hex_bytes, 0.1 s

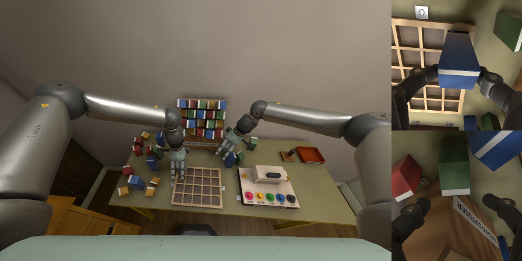R 184 638 446, -22 96 15, -55 0 -83, 60, tips 0 -40 145, 23 103 129, 0 38 146, -23 103 129. L -83 630 329, 1 100 0, 6 0 100, 34, tips 0 28 144, 23 -87 141, 0 -24 146, -23 -87 141. Base. Camera 767, 0 75 66, 100 0 0

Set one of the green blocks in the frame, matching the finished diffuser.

8177FF8488008008008798008118078008008008007EA800800800800802807802800800800D89800800800800800800800800800800800800800800800
